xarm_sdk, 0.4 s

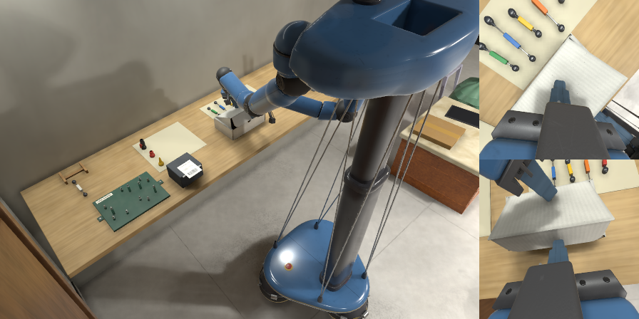R 532 -14 981, 59 2 -81, 3 -100 0, 0. L 646 -6 990, 6 -33 -94, -86 -50 12, 0. Base. Camera -516 913 2049, 56 -44 -70, -65 -76 -4
right.set_servo_cartesian([532.3, -13.7, 981.4, -180.0, -36.4, 1.9])
right.set_gripper_position(0)
left.set_servo_cartesian([646.1, -5.8, 990.5, 172.8, -18.3, -57.4])
left.set_gripper_position(0)
base.move(0.0, 0.0, 0.0)

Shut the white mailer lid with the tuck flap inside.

right.set_servo_cartesian([546.4, -16.1, 969.5, -180.3, -35.1, 2.6])
left.set_servo_cartesian([658.8, -7.3, 982.9, 172.7, -18.2, -57.4])
base.move(0.1, 0.1, 0.0)
